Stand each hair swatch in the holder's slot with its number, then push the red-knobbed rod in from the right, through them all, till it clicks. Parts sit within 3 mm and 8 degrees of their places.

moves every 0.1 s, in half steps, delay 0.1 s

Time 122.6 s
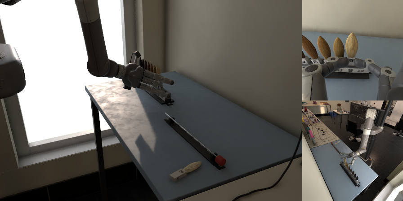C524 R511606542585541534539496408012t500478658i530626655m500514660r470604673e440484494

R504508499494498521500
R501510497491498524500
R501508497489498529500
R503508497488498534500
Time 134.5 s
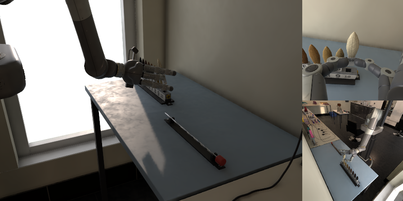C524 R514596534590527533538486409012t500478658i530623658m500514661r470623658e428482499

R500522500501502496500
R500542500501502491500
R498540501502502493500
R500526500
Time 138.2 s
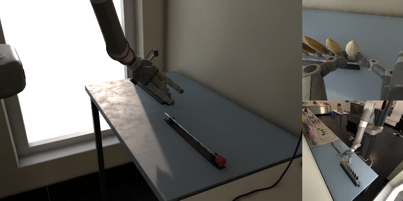C524 R514610534562572532546500411030t500472658i530622659m500525660r470621660e444470484

R472492486r500503497
R474486473497490499500r500501499
R483478455492478496500t500499499
R497476435488470496500
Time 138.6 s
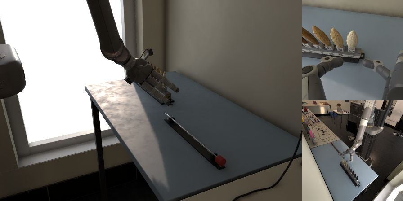C524 R509607529561572534551498414046t500465658i530622659m500533660r470625657e443466482

R512478422484468495500
R523482410482468496500
R529484404480470498500
R532486399479472501500e530468427
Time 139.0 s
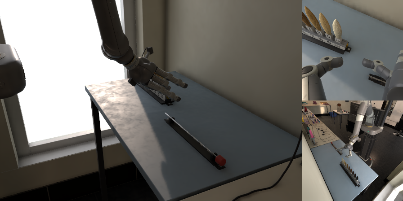C524 R512603511555574539569485430046t500465658i530622659m500534660r470625657e450458469

R534486398477472501500e527470428
R534488400475472502500e525474429
R535492402473474503500e523480429
R535496404473476503500e521486430
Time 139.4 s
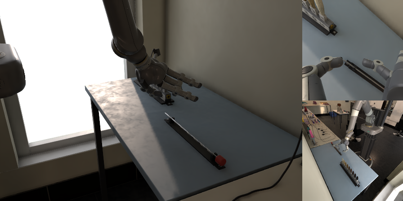C524 R519600489547581535583474450046t500465658i530622659m500534660r470625657e456451454

R536496406474476504500e521490430
R537498408474476504500
R539500407472476503500
R537504408472478503500
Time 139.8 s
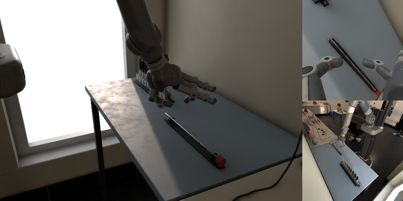C524 R527600468539588526591468473046t500465658i530622659m500534660r470625657e461449438

R538506411472478503500
R540508411472478503500
R540510411472478503500
R539512413471480501500
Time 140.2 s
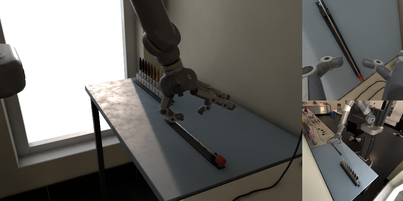C524 R536602447534593513594466497046t500465658i530622659m500534660r470625657e467451422

R538516418468482500500
R540520423468482498500
R541524425468482498500e522528522
R538526430468484498500
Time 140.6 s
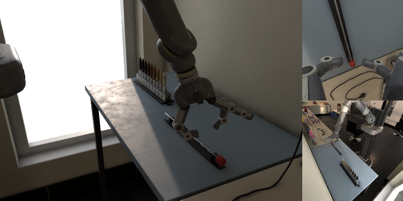C524 R545606429534594496593468519046t500465658i530622659m500534660r470625657e471456417

R535528440467486496500
R528530459466488494500
R521530474466490494500
R513520487477494495500
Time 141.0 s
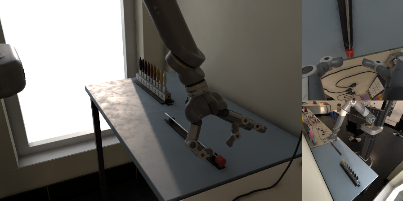C524 R552612416537590477589473536046t500465658i530622659m500534660r470625657e476464428

R506506498491498497500
hold
hold
hold
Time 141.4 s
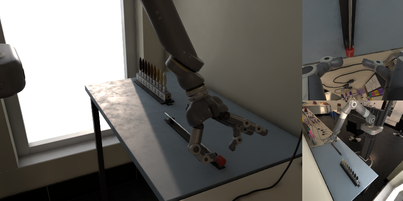C524 R554614414539588471588474540046t500465658i530622659m500534660r470625657e477468438

hold
R498518501i500503497m500499500
R499536503t500503500m500495500
R501534504
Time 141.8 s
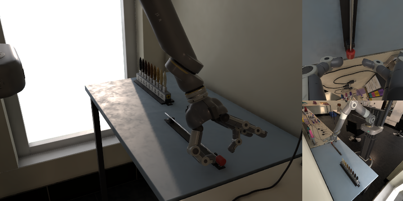C524 R553617415539588471588474540045t500465658i530622660m500533660r470625657e477470439

R503520501t500507500i500503497m500495500
R500510500m500495500
R498506501500498500500m500495500
Rt500503500m500495500
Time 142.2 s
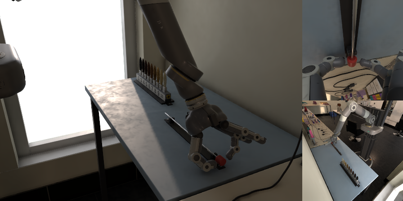C524 R554621415539588471588474540033t500470658i530621661m500527660r470625657e479474442

R500500500t500503500m500495500
Rt500503500m500496500
Rt500503500m500496501
Rt500504500m500496501
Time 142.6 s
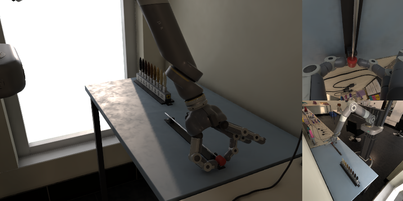C524 R553621415539587471588474541025t500473658i530621661m500522660r470625657e478475443

Rt500504500m500495500
Rt500504500m500494500
Rt500502498m500495497r500499501
Rt500506496i500501499m500488493r500495505
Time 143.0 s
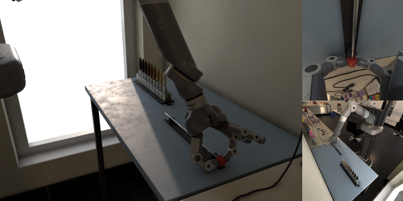C524 R554621415539587471588474541020t500476659i530621661m500519661r470625657e478475443

Rt500511493i500497503m500481488r500493506
Rt500513493i500493505m500480488r500492506
Rt500514494i500492506m500479489r500490507
R500498500t500513494i500492505r500493505
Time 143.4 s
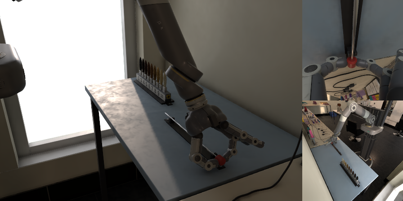C524 R553621415539587471588474541017t500477657i530615665m500517659r470614666e478475443

R500492500i500492505
R500484500i500492505r500501500
R500476500505498503500i500492505
R501466502508498504500i500492504
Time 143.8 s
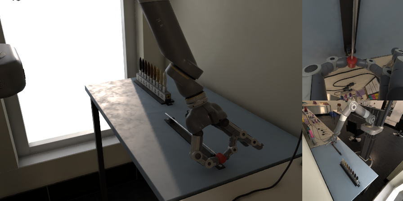C524 R553619415539588472588474541017t500477657i530606671m500517659r470607671e478473442

R511444513513496502500r500499500
R520430535519496500500i500496502r500497502
R527436556519498500500i500495502r500496502
R530458572520500502500r500495503
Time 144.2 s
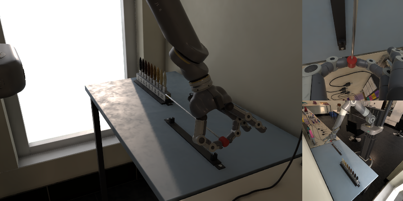C524 R556607421539590482587470540017t500477657i530599675m500517659r470606671e476463427

R527494582515500506500r500497501
R518528580506502506500r500497501
R508552569496502501500e524548553
R501560554487500498500r500495502e517552583
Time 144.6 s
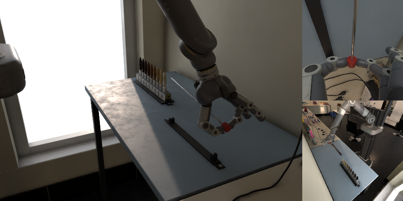C524 R561608438536593489588471537017t500477657i530595676m500517659r470601673e478465422

R496556537480500496500e508550594
R495542523477500495500r500495502e501542584
R497522511486500496500
hold
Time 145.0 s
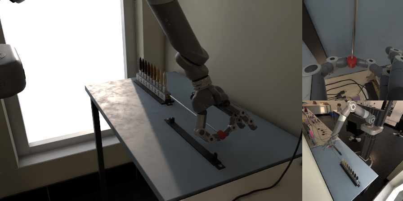C524 R560619446537590476588475541017t500477657i530595676m500517659r470596675e480476440

R499498498499500498500
R499498498
hold
R500500500
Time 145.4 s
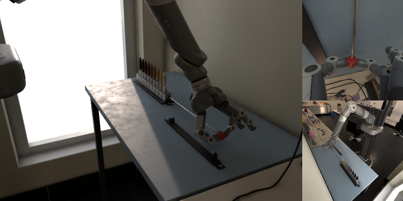C524 R560619445538589475588474541017t500477657i530595676m500517659r470595676e480477442

hold
R497500505
R493498511
R494498513
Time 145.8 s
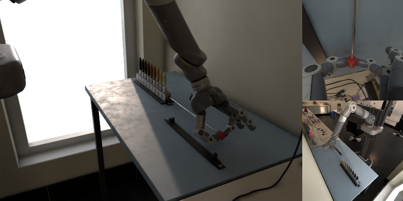C524 R560619446538589475587474541017t500477657i530595676m500517659r470595676e480477442

R495500510
R496500508
R496500508
R496498508
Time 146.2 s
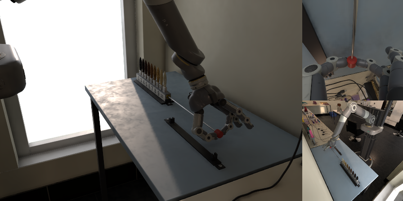C524 R559619448538589475587474541017t500477657i530595676m500517659r470595676e479477444

R496500508
R496500508
R494500508
hold
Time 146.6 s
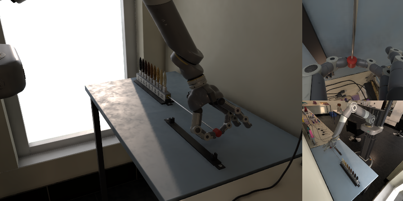C524 R558619450538589475588474541017t500477657i530595676m500517659r470595676e479477445

hold
hold
R493500517
R484498535
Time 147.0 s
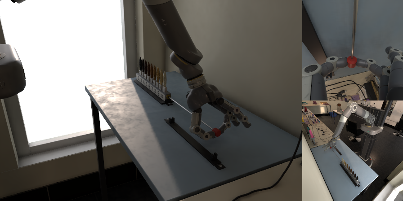C524 R558619451538589475588474541017t500477657i530595676m500517659r470595676e479477445

R477498552
R474500561
R471500564498500501500
R469500565
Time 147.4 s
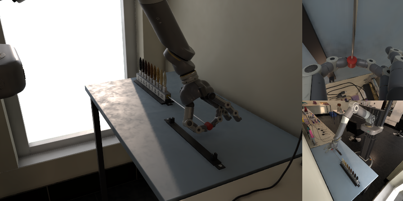C524 R552619463538589475588474541017t500477657i530595676m500517659r470595676e476477452

R470500567503500501500
R470500567507498502500
R471500564515496508500e503492489
R471500564525492513500e515488461
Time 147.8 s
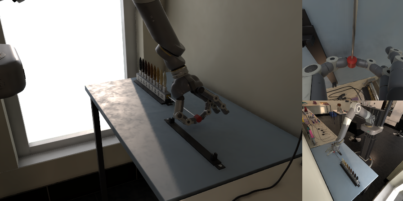C524 R545619478537590478587474541017t500477657i530595676m500517659r470595676e472477459

R472498562530492513500e519488449
R471498564532492515500
R471498564532490515500
R471498564532490515500
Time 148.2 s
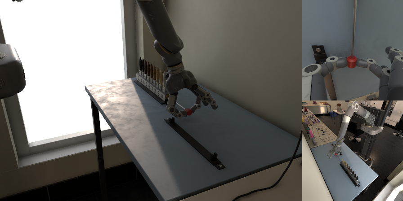C524 R538619493528596500588474541016t500477657i530595676m500517660r470595676e476475450

R471498564532490515500
R471498564532490515500
R471498564532492515500
R473498564532492515500
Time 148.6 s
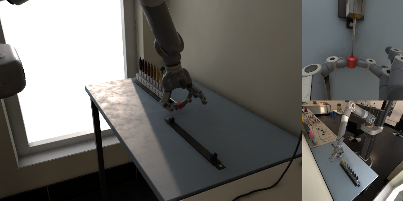C524 R531619508517596523587475541016t500477657i530595676m500516660r470595676e482478439

R473498564529492511500
R472498562522494508500
R478498547512496504500e511528490
R485498530e506516498
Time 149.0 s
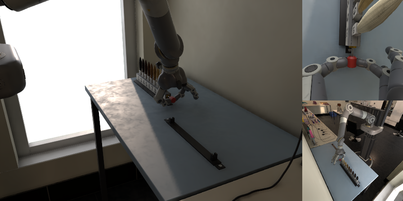C524 R525619522509592539587474541016t500477657i530595676m500517660r470595676e486487431

R492498515e501506504
R494498513503500501500e500502506
R494498513
R492498515
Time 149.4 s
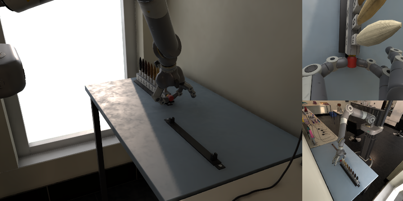C524 R523619525508591540588474541016t500477657i530595676m500517660r470595676e487488432

R491498518
R489498523
R489498523
hold
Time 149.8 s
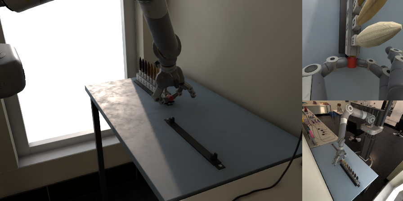C524 R523619525508591540588474540016t500477657i530595676m500517660r470595676e487488433

hold
R494498513
R495498504
R499498498
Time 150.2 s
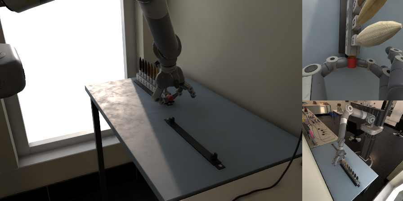C524 R523619525508591541588474540016t500477657i530595676m500517660r470595676e487488432

R502498493
R502498493
hold
R502498493
hold
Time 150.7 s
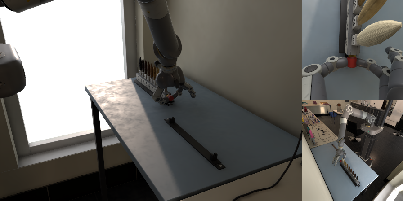C524 R523619525508591541588474541017t500477657i530595676m500517660r470595676e487488432

hold
R501498497t500507497m500488494
R498498501t500500499m500499500
R499498503t500498500m500501500
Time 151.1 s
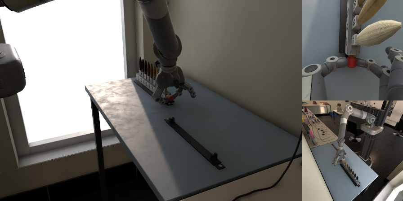C524 R523619525508591541588474541017t500477657i530595676m500517660r470595676e487488432

R499498503t500497500m500502500
R498498501t500497500m500503500
R499496498t500492501i500509496m500509499r500508496
R499488496t500486503i500517491m500518501r500516491
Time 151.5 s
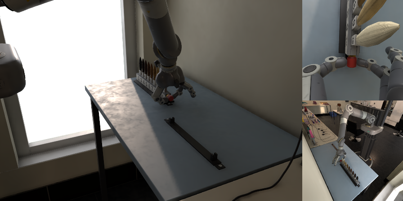C524 R523619525508591541588474541023t500474658i530595676m500520661r470595676e487488432

R499480492t500485511i500517491m500523514r500517491
R495466485502500493500t500483517i500516489m500516516r500516490
R490454476504500488500t500489514i500514490r500513490
R483438468506500487500i500511491m500504506r500511491
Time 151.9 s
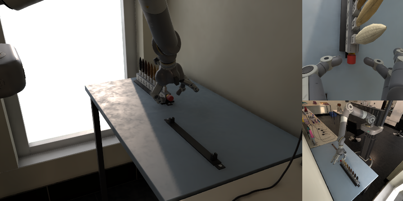C524 R523614523510590542587472541061t500459667i530612667m500542672r470613666e485483430

R474430460506500487500i500508494
R464428455506500485500t500499500r500505496
R451430455506500485500t500501499
R444438458506500487500t500500499
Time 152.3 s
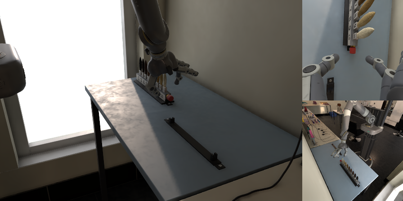C524 R518599515520586546583460539072t500451676i530624658m500546678r470623658e474461430

R439446457506498487500
R441456461506498487500
R449468468504500488500
R472484484502500493500
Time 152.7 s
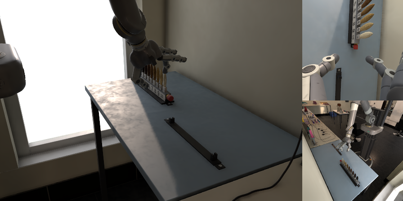C524 R505586505529581551578449536072t500451675i530624657m500547678r470624657e455442436

R492498496499500498500
hold
hold
hold
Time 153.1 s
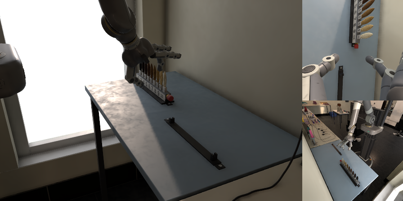C524 R502584503532579552576446535072t500451675i530624657m500547678r470624657e450439438

hold
hold
hold
hold
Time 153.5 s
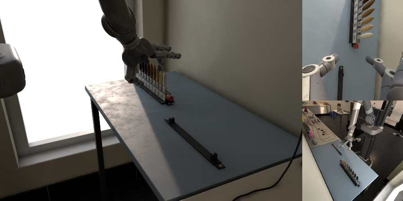C524 R501584503531579552577446536072t500451675i530624657m500547678r470624657e450439438

hold
hold
hold
hold
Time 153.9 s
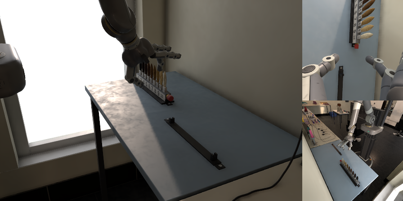C524 R501584503531579552577446536072t500451675i530624657m500547678r470624657e450439438

hold
hold
hold
hold
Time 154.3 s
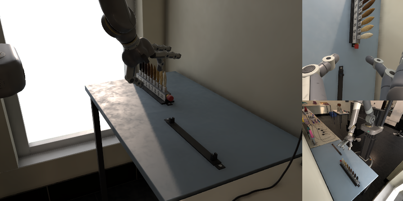C524 R501584503531579552576446536072t500451675i530624657m500547678r470624657e450439438

done
